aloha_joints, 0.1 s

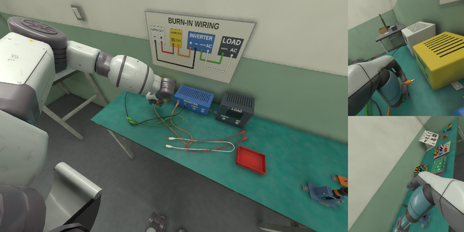R joints -7 9 70 144 71 -58 70, 361 -541 302, 87 45 -19, 43 -89 -13, 119, tips 21 -14 152, 30 130 154, 6 130 155. L joints 119 54 -125 110 -123 90 -20, 660 396 39, 18 0 -98, 4 -100 0, 0, tips 24 -47 133, 27 -73 136, 9 -56 79. Torso joints 468. Base. Head 26 51. Camera 191 33 623, 57 28 -77, 44 -90 0
[2.085, 0.938, -2.183, 1.920, -2.151, 1.564, -0.343, 0.00, 0.024, -0.047, 0.133, 0.027, -0.073, 0.136, 0.009, -0.056, 0.079, -0.114, 0.165, 1.222, 2.516, 1.233, -1.019, 1.217, 1.00, 0.021, -0.014, 0.152, 0.030, 0.130, 0.154, 0.006, 0.130, 0.155, 0.468, 0.000, 0.000, 0.000, 0.453, 0.886]

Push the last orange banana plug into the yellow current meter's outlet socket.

[2.056, 0.922, -2.143, 1.866, -2.154, 1.556, -0.405, 0.00, 0.027, -0.067, 0.121, 0.031, -0.052, 0.123, 0.009, -0.056, 0.079, -0.114, 0.166, 1.224, 2.517, 1.236, -1.019, 1.217, 1.00, 0.021, -0.014, 0.152, 0.030, 0.130, 0.154, 0.006, 0.130, 0.155, 0.468, 0.000, 0.000, 0.000, 0.452, 0.885]
